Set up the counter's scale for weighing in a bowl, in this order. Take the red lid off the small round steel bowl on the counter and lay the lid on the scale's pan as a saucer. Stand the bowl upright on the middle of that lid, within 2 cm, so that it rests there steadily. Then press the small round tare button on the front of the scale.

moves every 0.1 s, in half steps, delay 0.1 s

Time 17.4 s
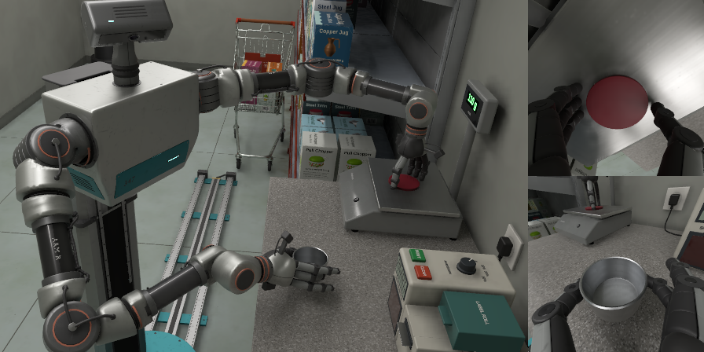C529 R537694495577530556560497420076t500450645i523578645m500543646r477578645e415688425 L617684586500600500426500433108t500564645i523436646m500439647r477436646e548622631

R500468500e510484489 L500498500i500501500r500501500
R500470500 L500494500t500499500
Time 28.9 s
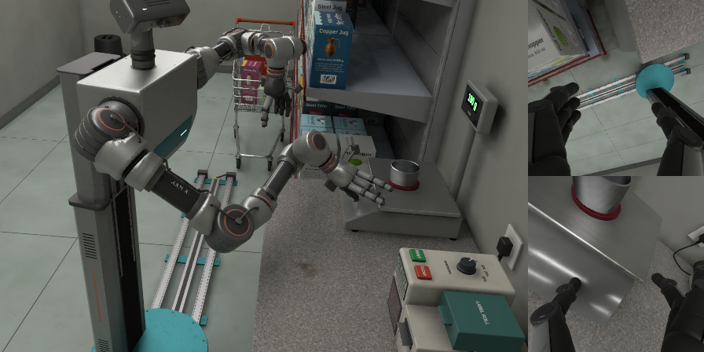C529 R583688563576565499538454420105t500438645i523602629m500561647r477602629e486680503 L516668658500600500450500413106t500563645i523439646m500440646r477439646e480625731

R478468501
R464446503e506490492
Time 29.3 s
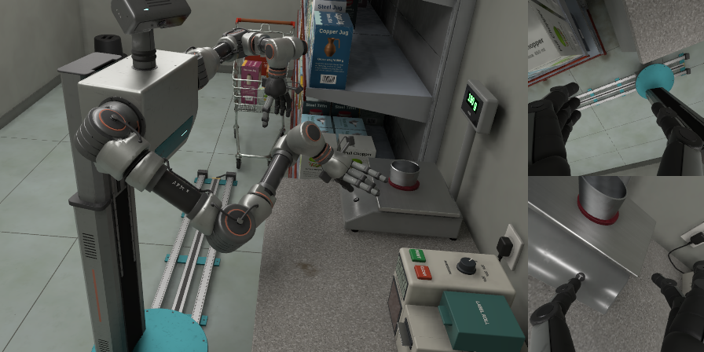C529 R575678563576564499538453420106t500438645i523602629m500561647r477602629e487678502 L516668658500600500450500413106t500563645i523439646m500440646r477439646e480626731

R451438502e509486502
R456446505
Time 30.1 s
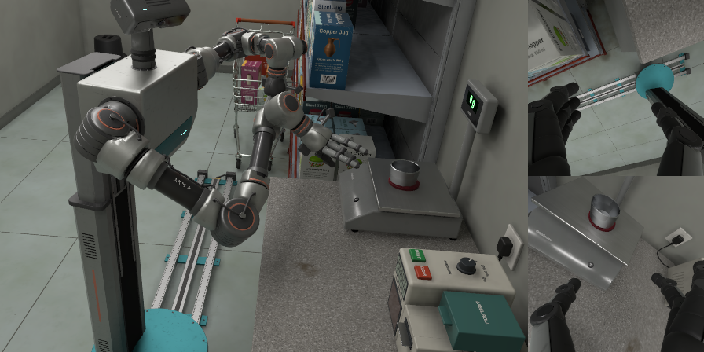C529 R562661564576564498538453420106t500437645i523602629m500561647r477602629e489675504 L516668658500600500450500413106t500563645i523439646m500440646r477439646e480625731

hold
hold
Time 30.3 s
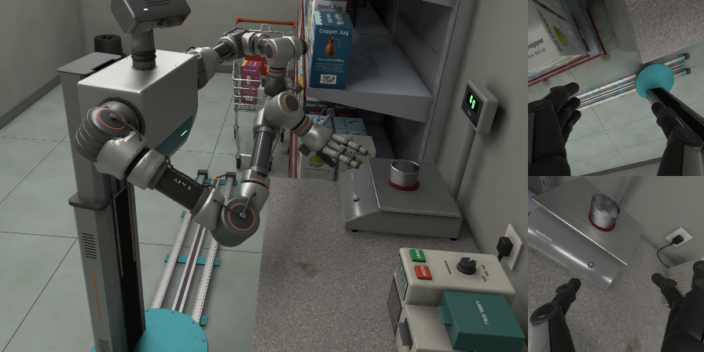C529 R562662564576565498538453420106t500437645i523602629m500561647r477602629e489675504 L516668658500600500450500413106t500563645i523439646m500440646r477439646e480625731

hold
hold
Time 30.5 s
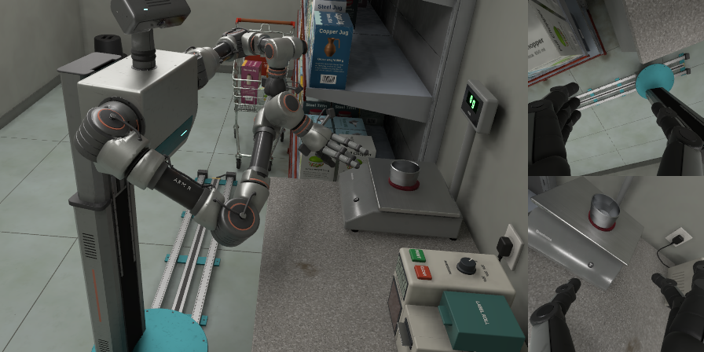C529 R562662564576565498538453420106t500437645i523602629m500561647r477602629e489675504 L516668658500600500450500413106t500563645i523439646m500440646r477439646e480625731

hold
hold
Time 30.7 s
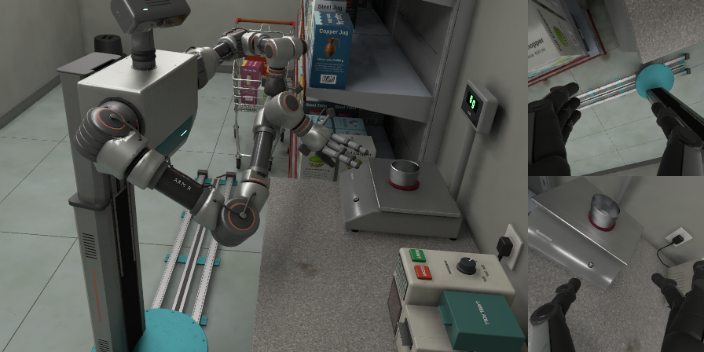C529 R562662564576565498538453420106t500437645i523602629m500561647r477602629e489675504 L516668658500600500450500413106t500563645i523439646m500440646r477439646e480625731

hold
hold
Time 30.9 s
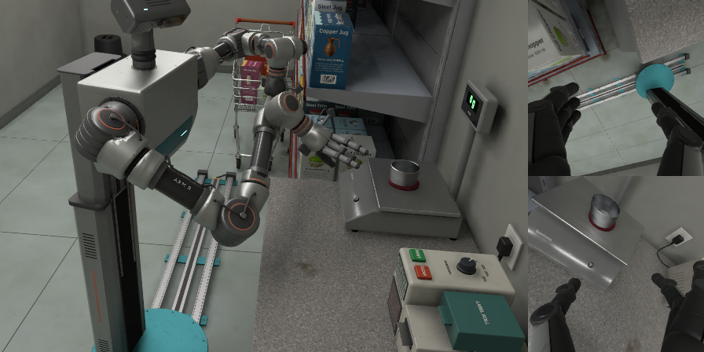C529 R562662564576565498538453420106t500437645i523602629m500561647r477602629e489675504 L516668658500600500450500413106t500563645i523439646m500440646r477439646e480625731

done
